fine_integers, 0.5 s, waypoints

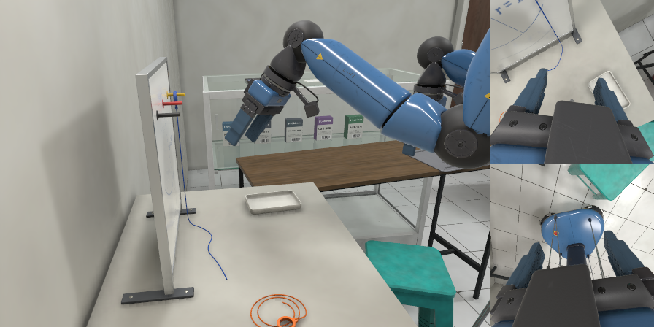R 386 -54 132, 0 0 -100, 0 -100 0, 94. L 551 379 208, 41 35 -84, 39 -90 -19, 73. Base. Camera -40 809 426, 75 -55 -36, -60 -80 -3
38626,-5383,13177,-31395,20,-2,9400,55060,37942,20822,-27247,-4851,-7061,7298,0,0,0

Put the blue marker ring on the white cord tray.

38603,-5404,13187,-31392,20,-13,9400,56301,39365,24958,-24052,-7041,-10375,6447,-1,4,-1
